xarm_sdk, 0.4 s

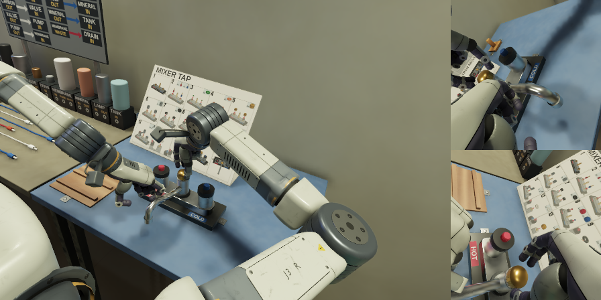R 535 0 132, 0 0 -100, 65 76 0, 41, tips 15 19 124, 24 75 126, 6 74 125, -10 40 66, -21 39 60. L 409 47 78, 0 0 -100, -76 65 0, 27, tips 16 -18 107, 16 -76 108, 6 -44 74, -10 -41 66, -22 -39 59. Base. Camera 38 -308 576, 79 31 -53, 43 -89 12
right.set_servo_cartesian([535.3, -0.4, 132.2, -179.8, 0.1, 139.8])
right.set_gripper_position(360)
right.move_thumb(14.8, 18.9, 124.2)
right.move_index(24.1, 74.9, 125.6)
right.move_middle(6.0, 74.3, 125.0)
right.move_ring(-9.8, 40.1, 66.3)
right.move_little(-21.2, 38.9, 59.6)
left.set_servo_cartesian([409.5, 46.6, 78.1, -179.8, 0.0, -130.2])
left.set_gripper_position(235)
left.move_thumb(16.0, -18.2, 106.5)
left.move_index(16.1, -75.8, 107.8)
left.move_middle(6.1, -43.8, 73.9)
left.move_ring(-9.8, -40.5, 65.6)
left.move_little(-21.5, -39.0, 59.4)
base.move(0.0, 0.0, 0.0)

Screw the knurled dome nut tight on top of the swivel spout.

right.set_servo_cartesian([535.3, -0.4, 121.6, -179.8, 0.0, 139.6])
right.move_thumb(15.0, 18.6, 123.9)
right.move_index(23.4, 75.0, 126.1)
right.move_middle(6.8, 75.0, 124.7)
right.move_ring(-9.9, 40.2, 66.4)
right.move_little(-21.3, 38.9, 59.2)
left.set_servo_cartesian([409.3, 46.5, 78.0, -179.8, 0.0, -130.2])
left.set_gripper_position(232)
left.move_thumb(15.6, -17.4, 107.0)
left.move_index(16.1, -75.9, 107.7)
left.move_middle(6.1, -43.8, 74.0)
left.move_ring(-9.8, -40.5, 65.8)
left.move_little(-20.9, -39.5, 59.5)
base.move(0.0, -0.1, 0.0)
